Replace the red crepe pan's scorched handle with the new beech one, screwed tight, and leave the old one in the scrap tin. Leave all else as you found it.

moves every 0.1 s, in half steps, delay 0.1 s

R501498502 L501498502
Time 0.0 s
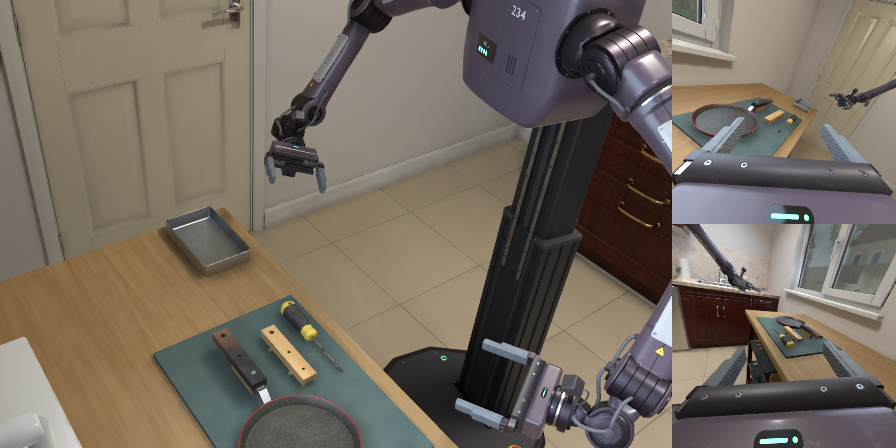C537 R495722584516507402405473482110e533648670 L570714443413507548546476586110e660644463

B503499501
B512497504
B524495509
B534493513
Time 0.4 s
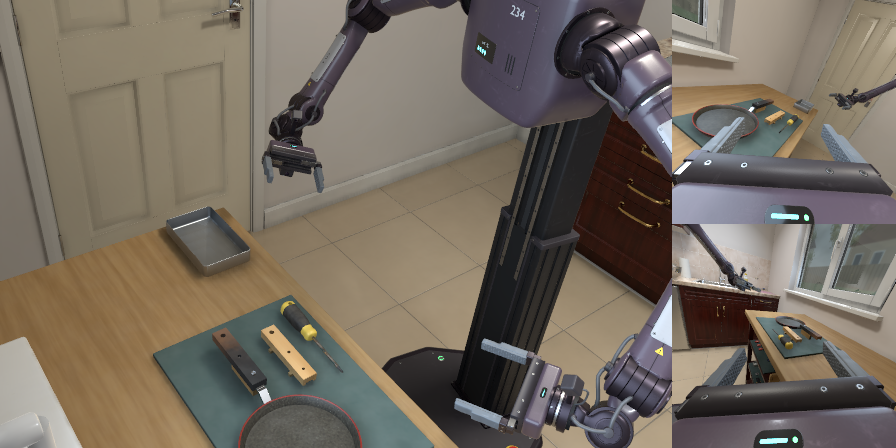C537 R493721583517507402406472482110e531648669 L569713443412507548545476586110e658644463

B541491515
B545490516
B545490516
B542491515
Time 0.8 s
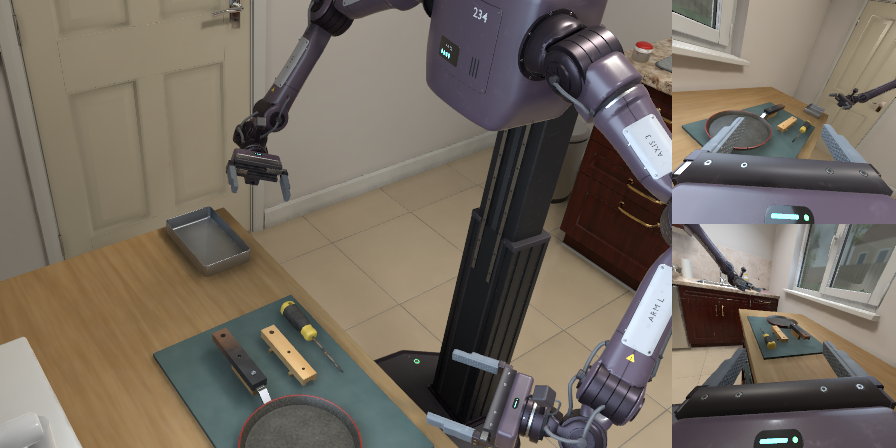C537 R473722571522507403406473477110e510648661 L556714435410507543541475588110e646644460

B535493513
B526495510
B515497506
hold
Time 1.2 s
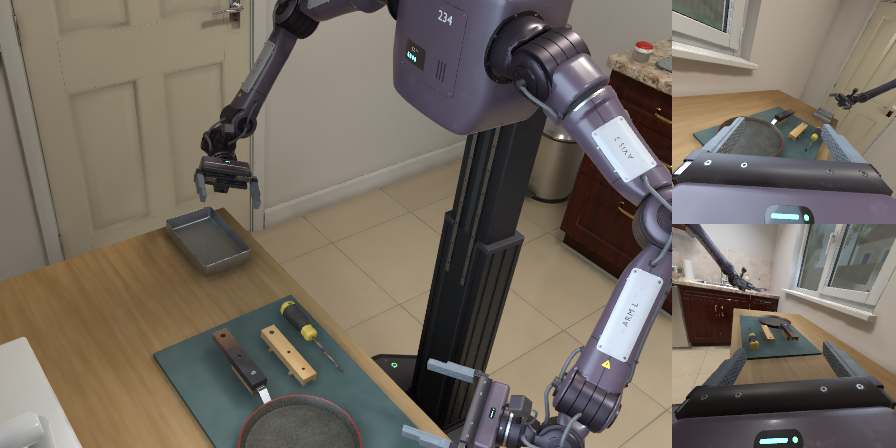C537 R459722563525507404407473474110e491647653 L547714430409507540537476589110e635644458

hold
hold
R500500500
hold
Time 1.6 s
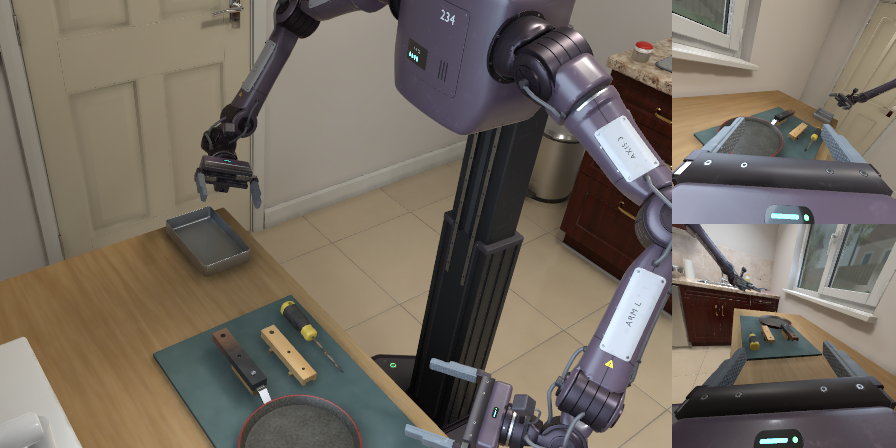C537 R460721563525507404408473474110e489647652 L548713430409507540538476589110e635644458

hold
hold
hold
hold
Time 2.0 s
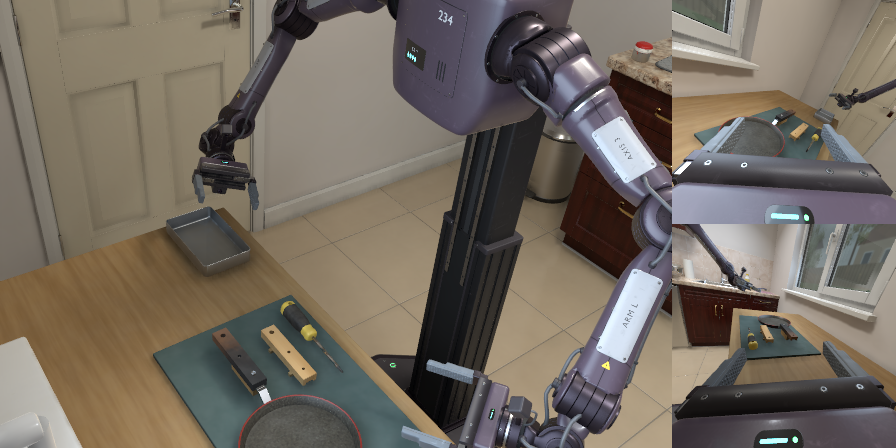C537 R459722562526507404407473474110e489648652 L547714430409507540537475589110e634644458

R502498499503500495460 L496492509504504501460
R498500493505502487500 L486484515510510501460
R495500486512502476500 L475470525519520497460
R495500478518504463500 L464456534528528495500
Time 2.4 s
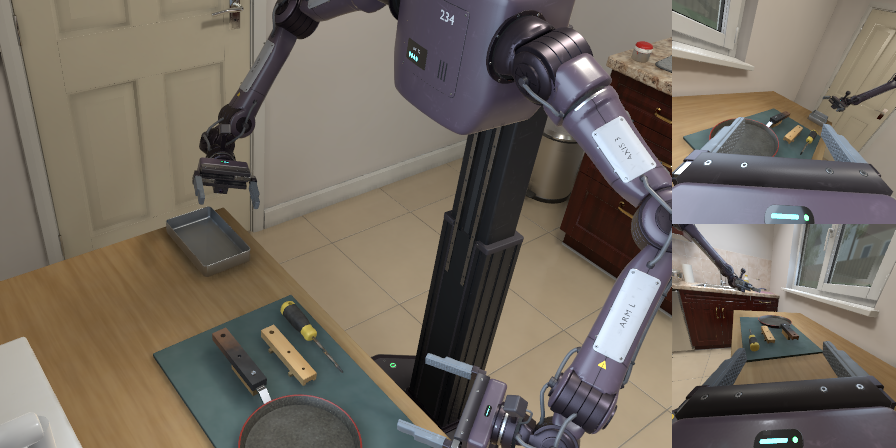C537 R459722562525508404406478474110e489648652 L546712431410505544541472587110e633644457

R495500472522504454500 L457440540536534489460
R498500468528504447500 L452428541540536481460
R500498469531506444500 L451420537539536475471
R504498470531508444500 L455418532535534468500
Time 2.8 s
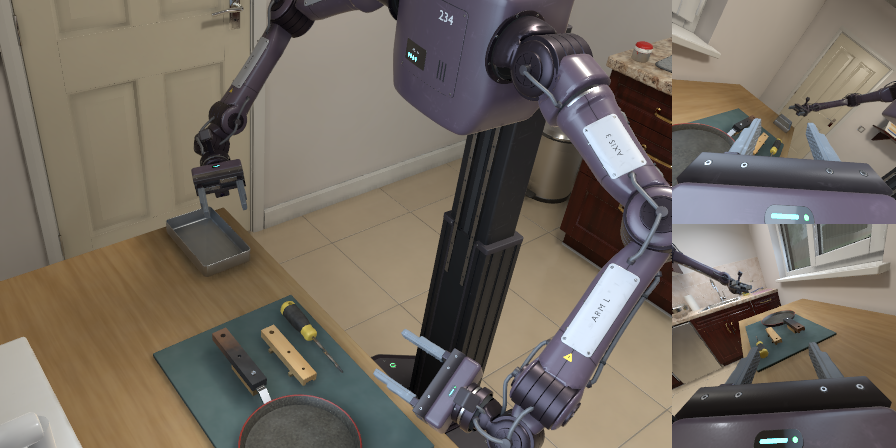C537 R458722554527517405405522477070e486646651 L534698440426497567556444560057e624639449

R506498470529508450500 L460422527526526461500
R507498473528506456500 L465430524519520459500
R511500474528506456500 L464436526515518456500
R513500472530508454500 L464438528509514451500
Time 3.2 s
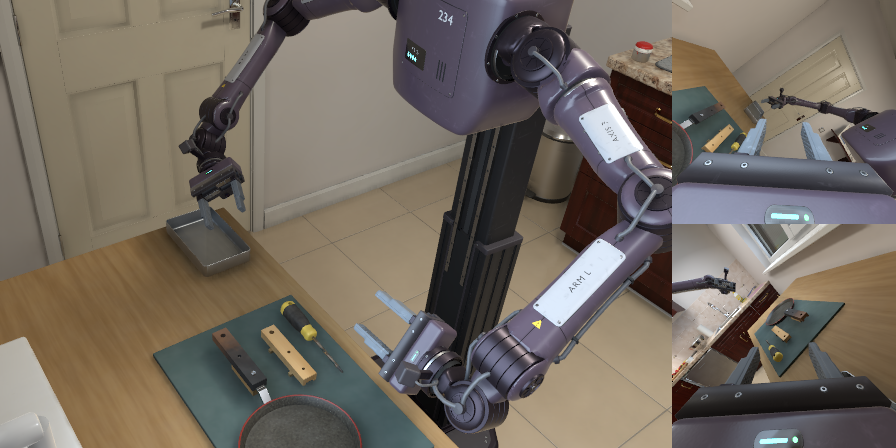C537 R459722548530527409420560491070e484645649 L525682446440503580544418536050e618629443

R515498473533510453500 L465442530501510447500
R518496471535512451500 L468448535494506443500
R523498469538512450500 L474454537486500443500
R524496469539512452500 L479462532477496445500
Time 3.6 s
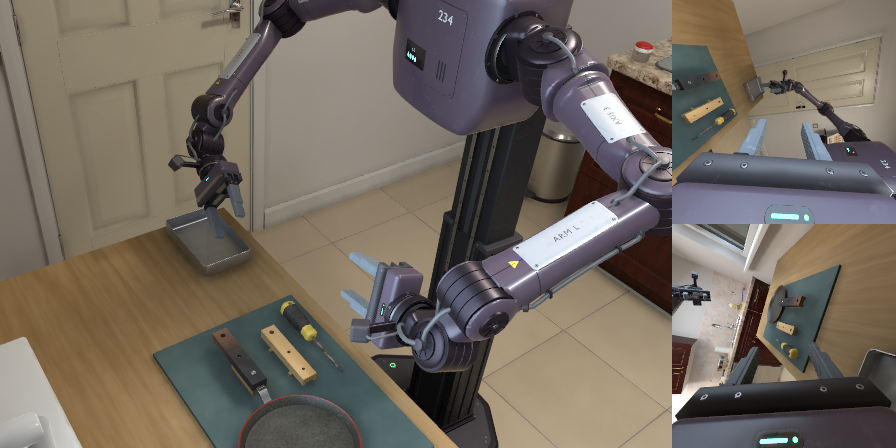C537 R462722541535538414449584516070e482645646 L518670452451527583508407535050e614619440

R528496470543512453500 L485468525470490449500
R530494471544514456500 L489474518464484454500
R532492471546516458500 L492478508462482461500
R536492472547518461500 L496480501464482470500
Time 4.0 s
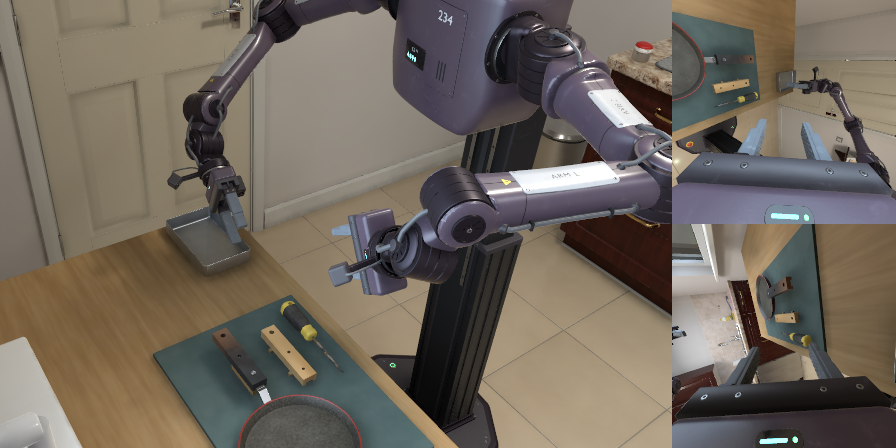C537 R467721534542549423479587544070e479645640 L515665456459558570473419552050e614614439

R536492472550518465500 L499484498469484477500
R538490473552520468500 L499488498479490486500
R538488473553522472500 L500492500487494495500
R541488476555524477500
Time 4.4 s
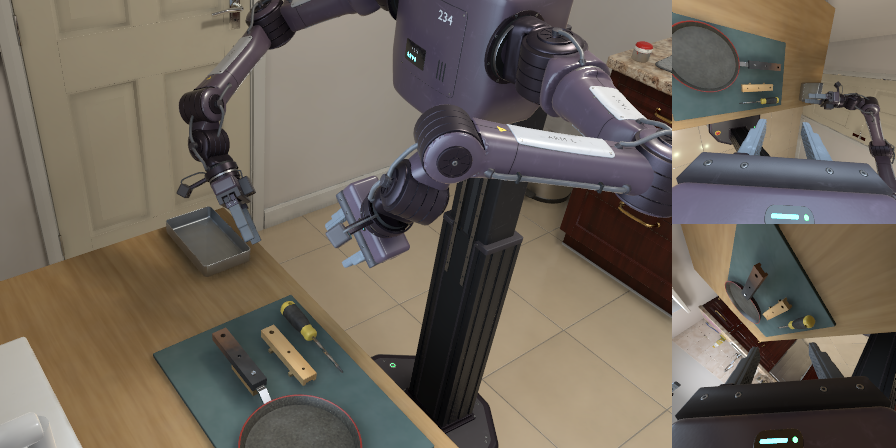C537 R475720528547563438510566575070e476646632 L514661456464579550454439564050e611611438

R541486476556526483500 L502498500
R541484477554528489500
R538482479553528495500e482488427
R537482478551530501500e475468419
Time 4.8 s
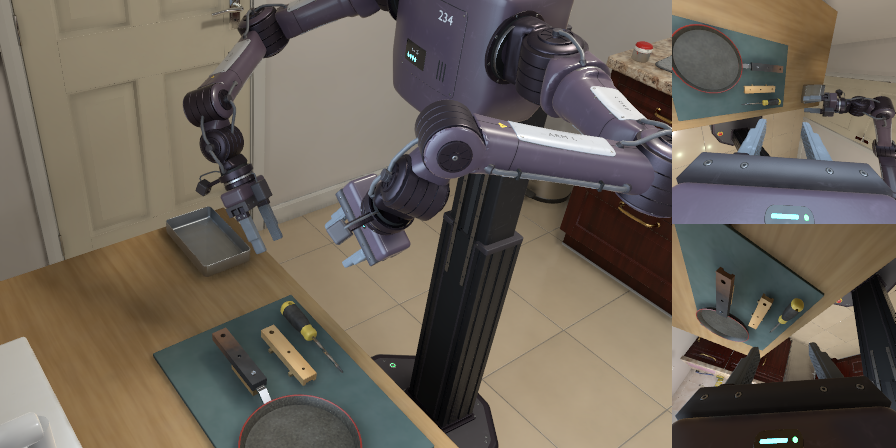C537 R485717521546580462537522590070e473647620 L514661455464580548453441565050e611611439

R535480478549532509500e472450414 L501498504
R534480480545534518500e476440409
R532478479540536523500e485436405
R532476479534534527500e495428398
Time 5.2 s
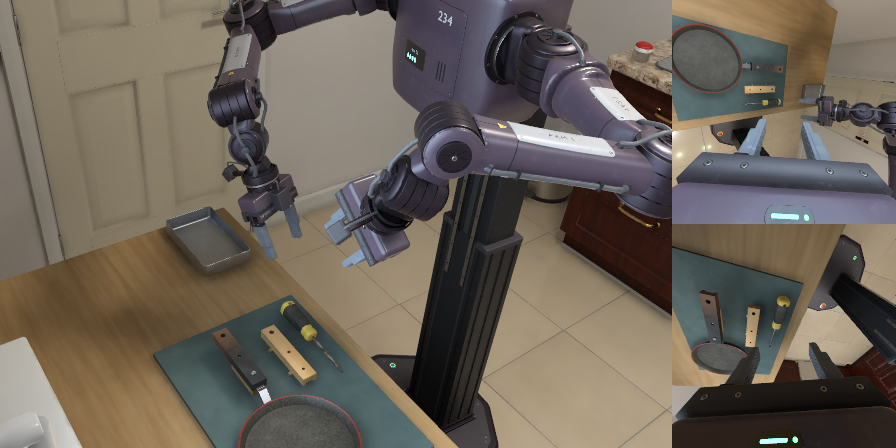C537 R492713516531594483558495581070e467637602 L513661455464580548453440565050e611611438

R530478481527532532500e506426396
R525482482521528530500e518438406
R520484487514522524500e522448423
R512488493508514518500e517460449
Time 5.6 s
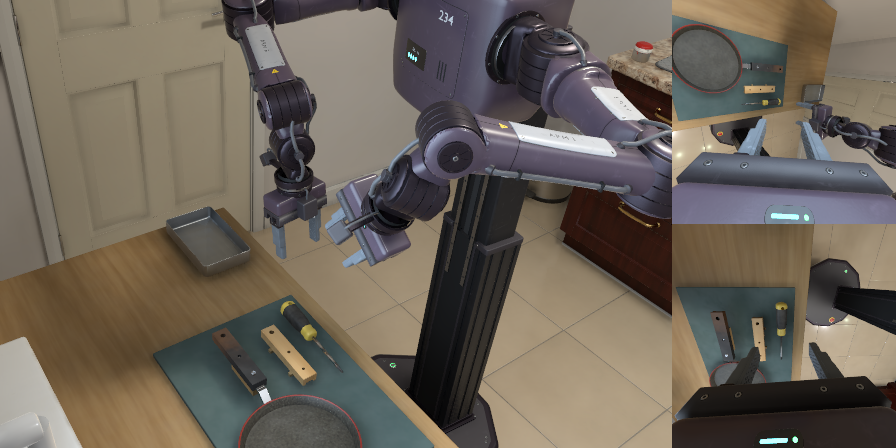C537 R498708511507600498576496565070e468622581 L514661455464580548453440565050e611611438

R509494498503508511500e514480469
R504496501
hold
hold
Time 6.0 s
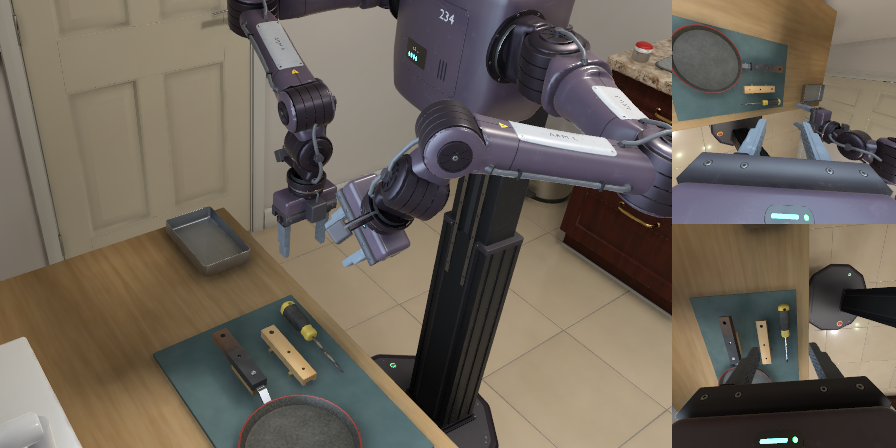C537 R500707510500600500580500560070e471617574 L513661455464580548453440565050e611610438

hold
hold
hold
R503498505 L502498507
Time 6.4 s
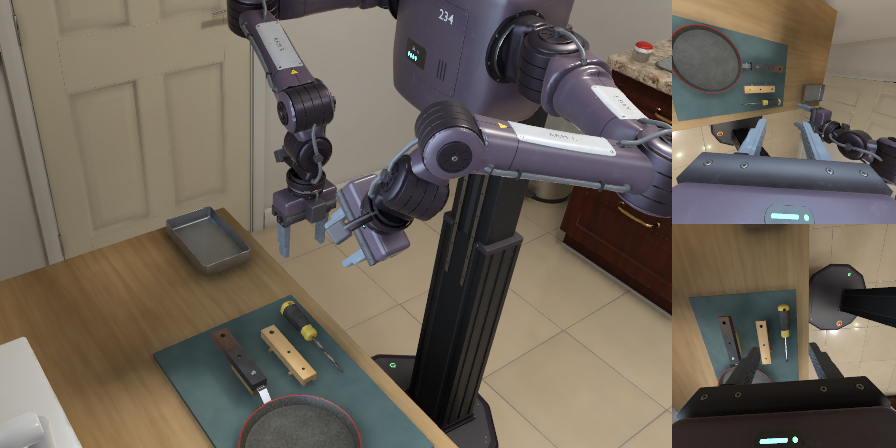C537 R500707510500600500580500560070e471617574 L514661455464580548453440565050e611611439

R504498507 L504496509
hold
L501498504
hold
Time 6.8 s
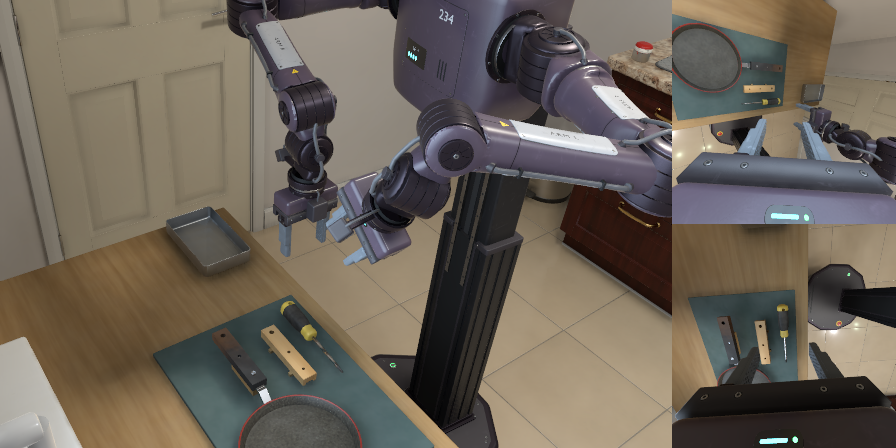C537 R500707510500600500580500561070e471617574 L514661456464580548453440565050e612611439

hold
R500504502e501506494 L501504502e492506498
R501516502e501518494 L501516504e492518498
R501530502e501532496 L501530504e492532498
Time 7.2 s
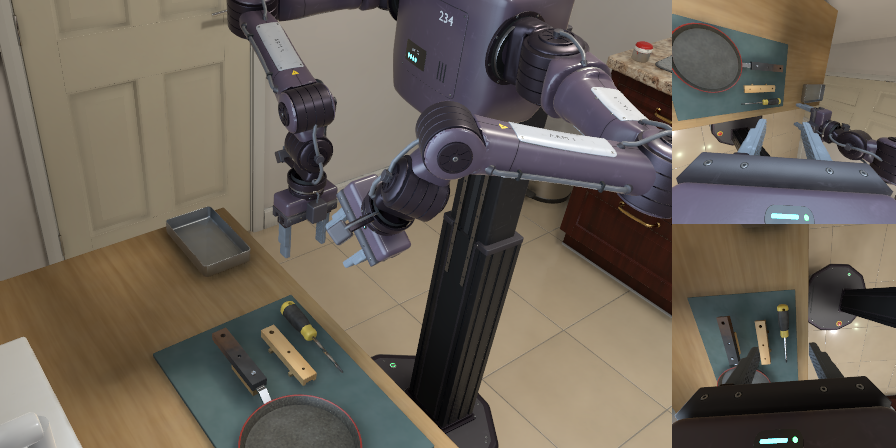C537 R500708510500600500580500560070e471617574 L514662456464580548453440565050e612611439

R499542504e501538496 L501542504e494538499
R499550504e501544496 L501548504e494542499
R501548502e503548497 L501546502500500500500e494544499
R501536502e503540497 L501538502e494538499
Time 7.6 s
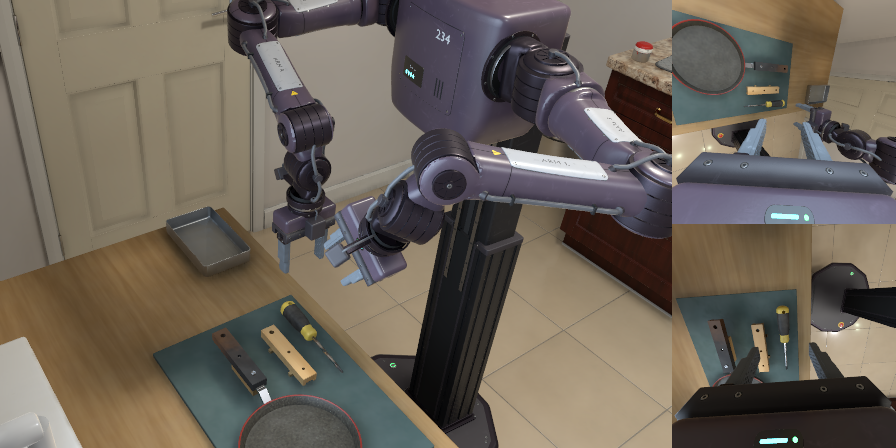C537 R500719510500600500580500561070e471625574 L514672456464580548453440565050e612619439

R501532504e501536496 L501532504e492536498
R501534504e500538498 L501532504e492540498
R501538504e501542496 L501538504e492542498
R501540502e503544497 L501540504e494544499
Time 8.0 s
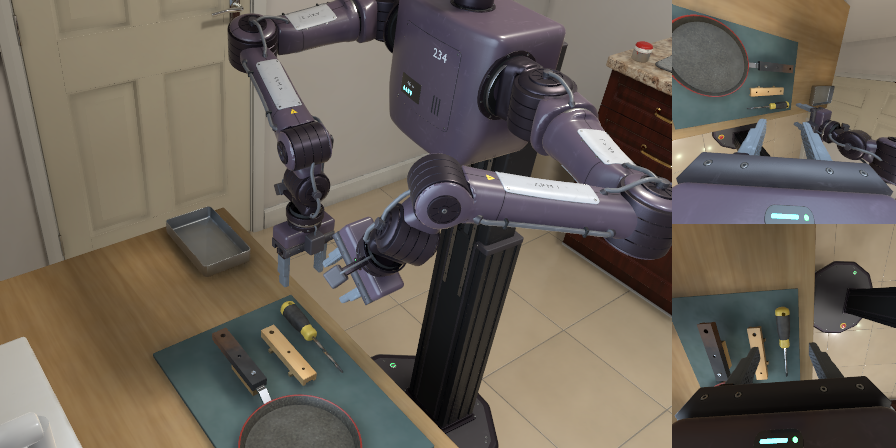C537 R500726510500600500580500561070e471634574 L514680456465580548453440565050e612628439

R501534502e503538497 L501534502e494538499
R501528502e501530496 L501528502e494530499
R501528504e500532498 L501526504e494534499
R501520504e500528498 L501518504e492532498
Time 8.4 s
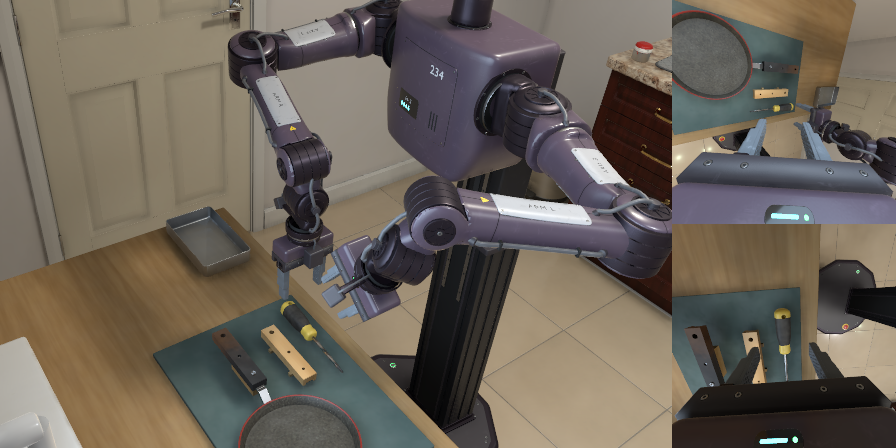C537 R500735510500600500580500561070e471642574 L514689456465580548453440565050e612636439

L501508504
hold
R501500502
hold
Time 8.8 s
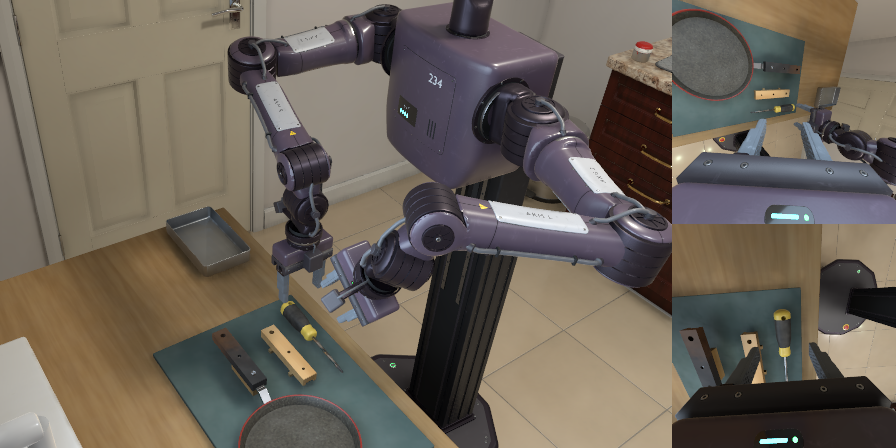C537 R500736510500600500580500561070e471646574 L514690456464580548453440565050e612640439

hold
R501512502500502500480
R502526500e508502485
R502544499e512502478
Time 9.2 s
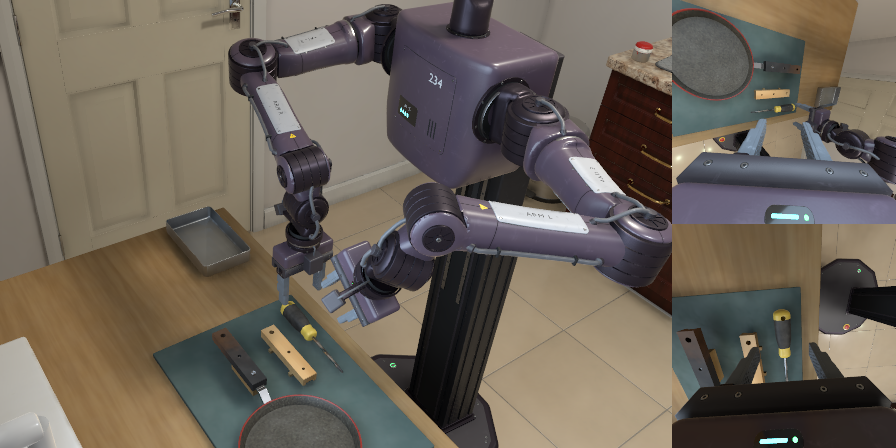C537 R500738510500600500580500560070e471646574 L514690456465580548453440565050e612640439

R503556495500502500500e514516479
R505558497
R502550499
R502542500
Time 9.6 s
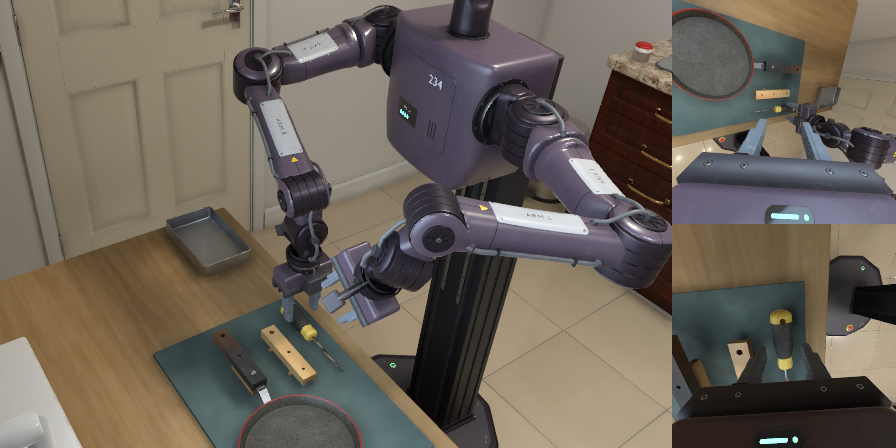C537 R501749509500600501581499559050e474650570 L514691456464580548453440565050e612640439

R501534504e506528501
R501524502e506524501
R500514502498502500460
R501506502498502501460 L501498502
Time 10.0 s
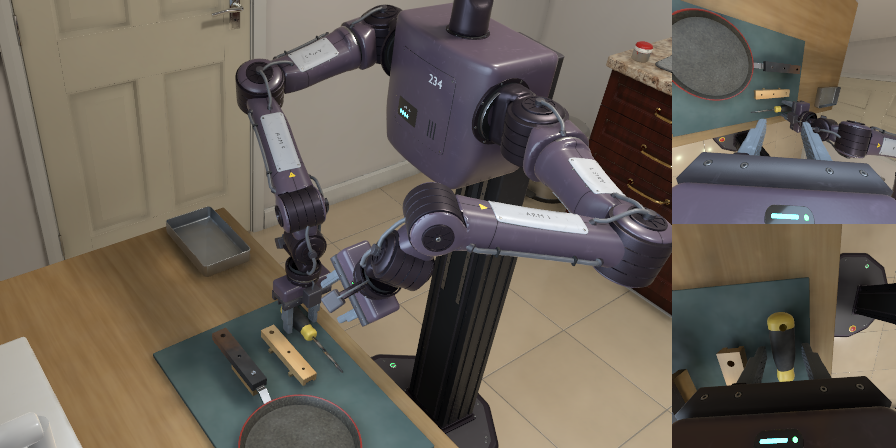C537 R501757508500600500581499559050e475655569 L514690456465580548453440565050e612640439

R501502504500500502460
R501498502500500500460
R501498502500500500467
hold
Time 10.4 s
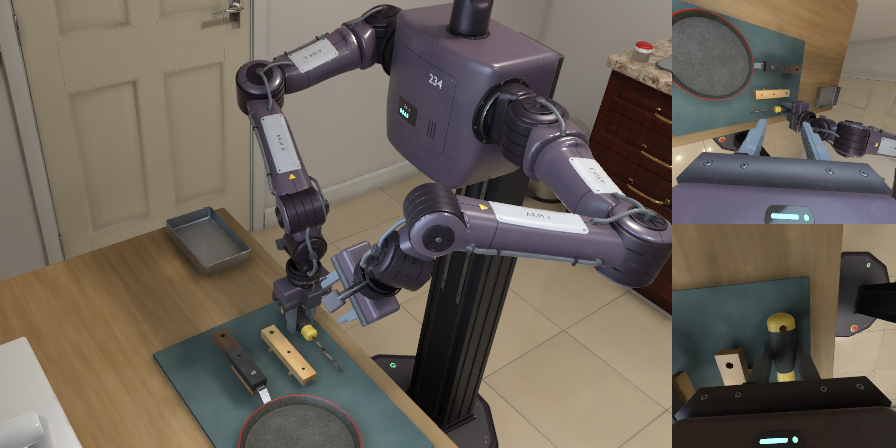C537 R501758508500600500581500558032e475656570 L514690456465580548453440565050e612640439

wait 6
R500498502
hold
hold
hold
R499488504
R499476504
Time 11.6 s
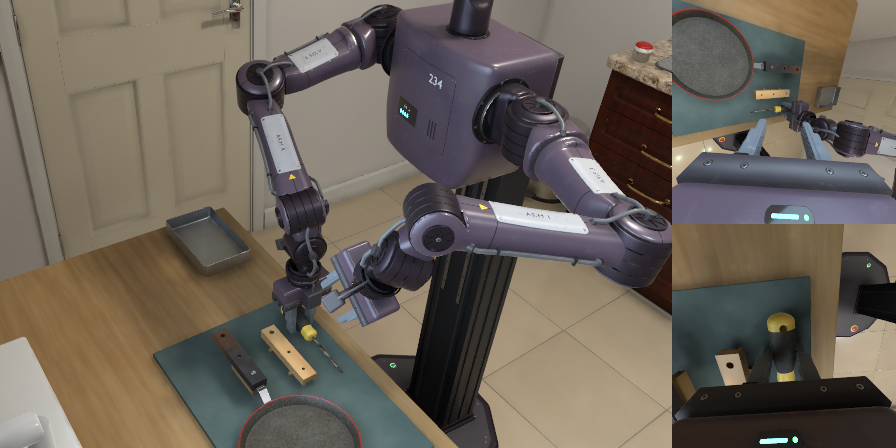C537 R501758508500600500581500559032e475656569 L514690456465580548453440565050e612640439

R500462502500494500500
R500452500500488500500
R499448496498474501500
R498452493497460503500
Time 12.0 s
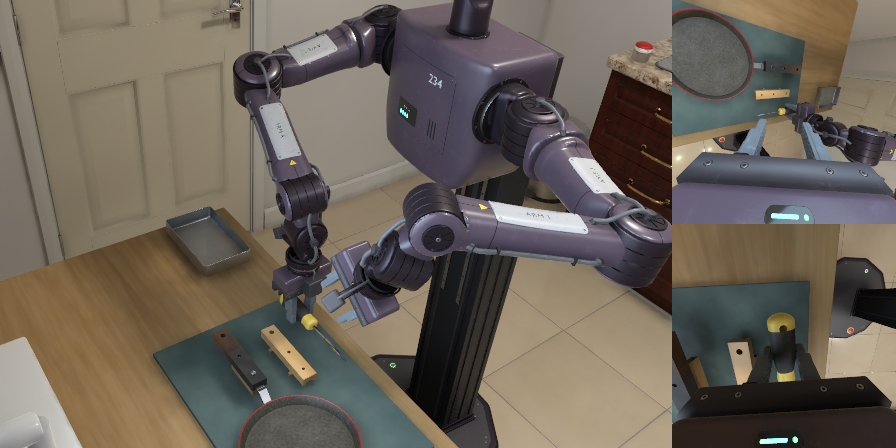C537 R500749508499600500577501564032e474652570 L514690456465580548453440565050e612640439

R494462490497448503500
R495472486497440503500
R495474486497436505500e505462487
R493474486495436505500
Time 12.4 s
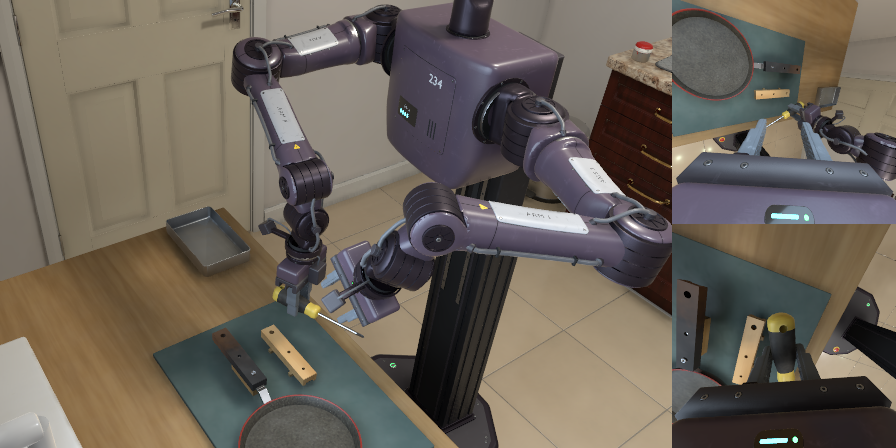C537 R499742505498600497549504587032e473644569 L514690456465580548453440565050e612640439

R493474486495436505500
R495476486495436505500
R495474486497436505500
R495474486497434505500
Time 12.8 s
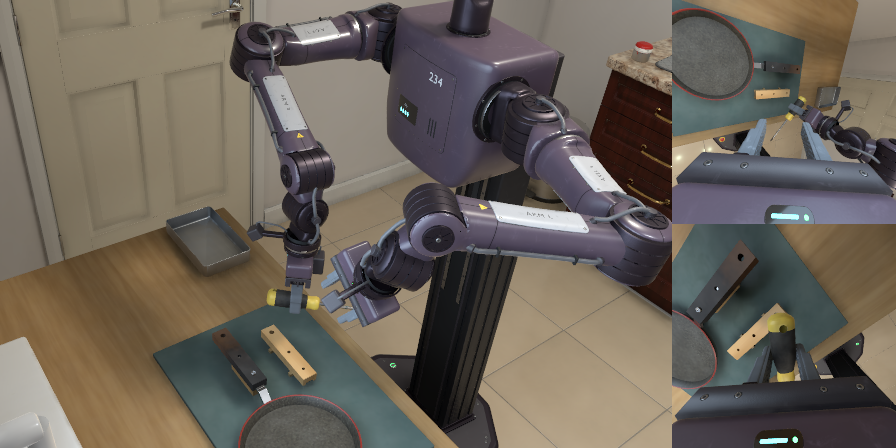C537 R498736501496600492495508600032e474636569 L514690456465580548453440565050e612639439

R496474484495434505500
R495474486495436505500e507466498
R495474486492436506500
R496474484488436507500
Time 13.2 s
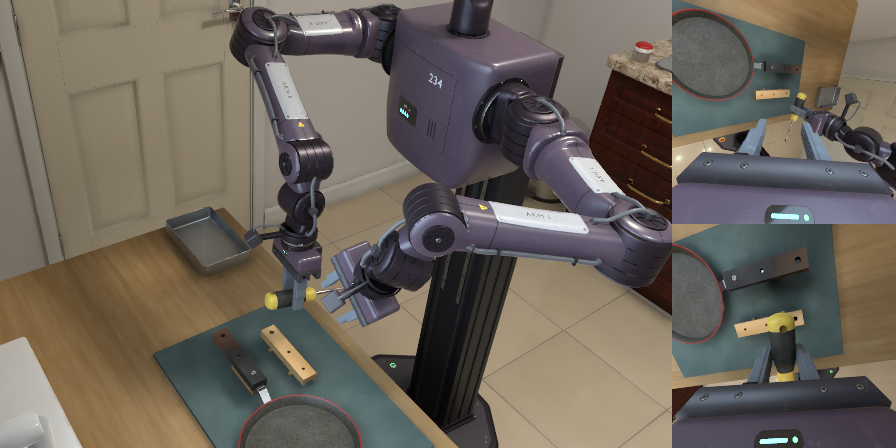C537 R496731497497599487447510584032e474629569 L514690456464580548453440565050e612640439

R494476482482440508500
R495478480476442506500
R497476479469444507500
R497476479466446506500 L501500504
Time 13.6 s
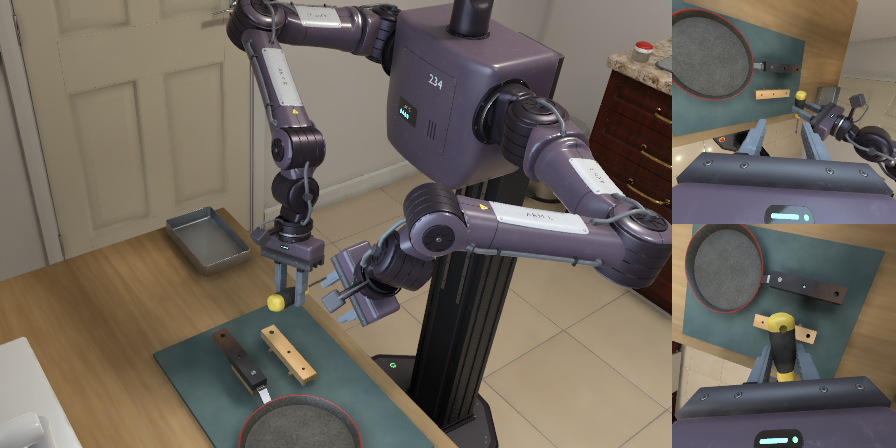C537 R495726492501596471414516549032e472624574 L514690456464580548453440565050e612640439

R497476479464444505500e483496543 L498502510
R499476479464444505500e483502543 L492504516
R501476482466444506500e484508537 L482506529
R499476481465446508500 L474510539
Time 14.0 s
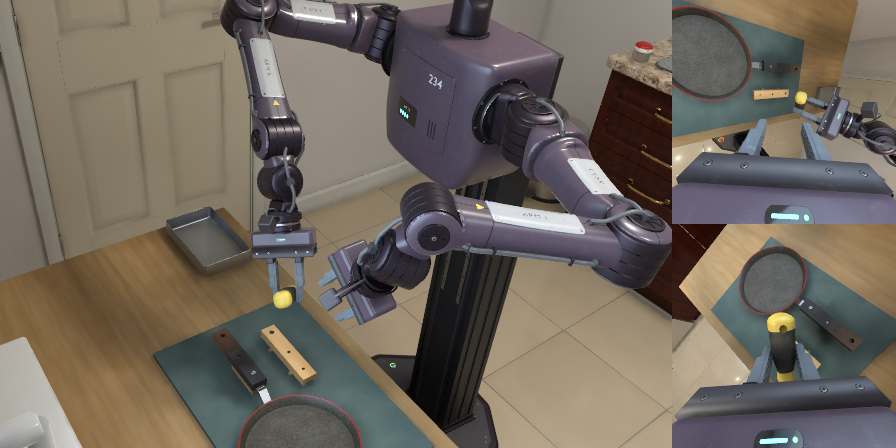C537 R495721487515585449402519504032e468623584 L512691458465580548453440565050e611640438

R499478481463446507500 L470514544
R500478484466446506500 L468514545
R501478488469450507500 L468514543
R503478488472456505500 L473512541
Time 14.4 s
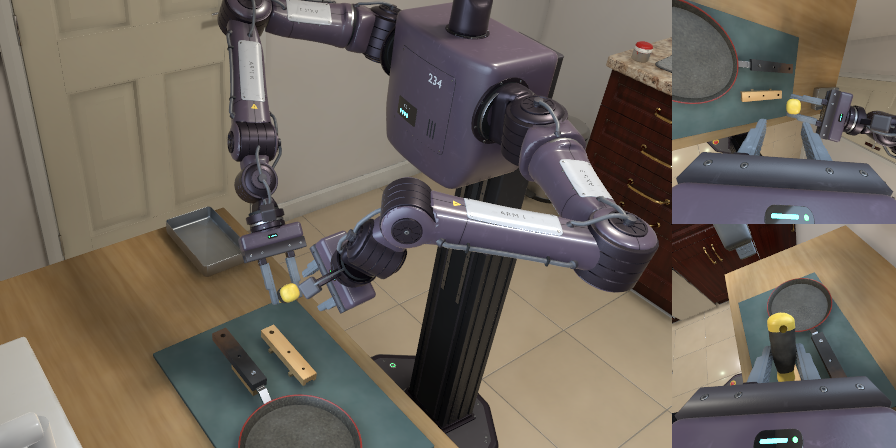C537 R494716482534571439409509460032e466625590 L505695467465580548453441565050e606642437

R504486493481470503500 L481508532500500500500
R502492499489482501500 L489504520
R502494500494492500500 L495502511
hold
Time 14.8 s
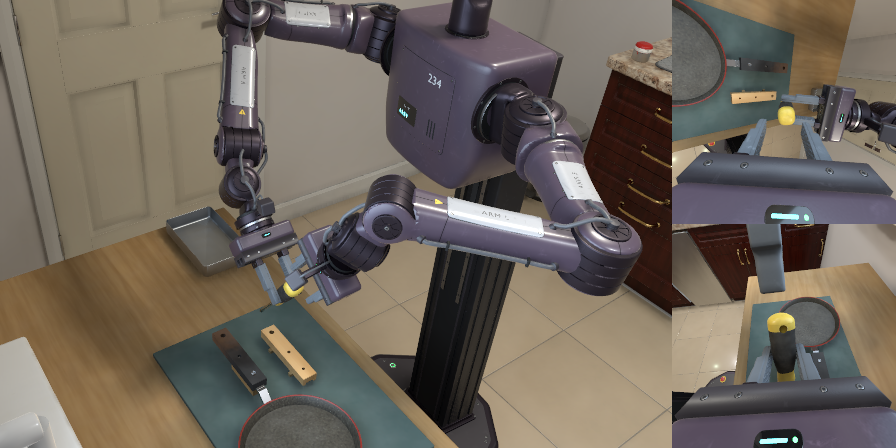C537 R495714481545564438419501441032e465627590 L501697472465580548452441565050e601643437

R501498502500500500500
R501498504
hold
hold
L499504506
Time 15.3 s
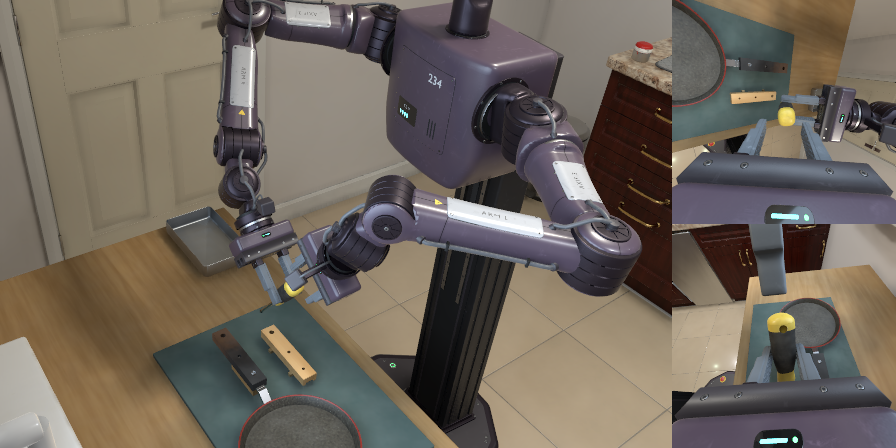C537 R495714481546564438419501441032e465628590 L501697473465580548452440565050e600643437

L495512511
L491524520
L487534526
L485538527
